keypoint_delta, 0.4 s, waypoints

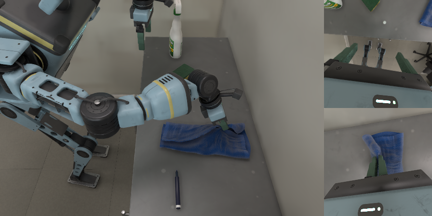R 222 688 533, 47 88 -9, 3 -11 -99, 5. L -59 515 807, 0 100 0, -15 0 -99, 110. Camera 753, 0 75 66, 100 -1 0

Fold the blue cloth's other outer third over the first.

R502522501499501505498500496 L500500500
